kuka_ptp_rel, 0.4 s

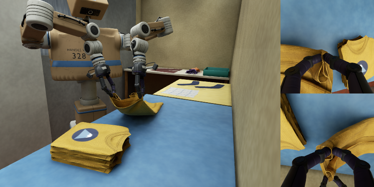R joints 107 -5 -99 107 -71 -13 70, 365 29 958, 36 23 -90, -65 75 -7, 0, tips 0 -1 144, 0 16 145. L joints 109 21 -107 103 -64 -7 -56, 475 127 968, 38 -16 -91, 60 -70 37, 0, tips 0 0 144, 0 -16 144. Torso joints 498. Base. Camera 1109 -222 1169, -85 47 -26, 48 88 2

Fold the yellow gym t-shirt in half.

R: PTP_REL {A1 7.90, A2 -1.85, A3 0.51, A4 0.43, A5 -0.03, A6 5.94, A7 2.81}
R: GRIP(0.0)
L: PTP_REL {A1 1.51, A2 8.54, A3 2.67, A4 9.48, A5 3.99, A6 -5.31, A7 1.32}
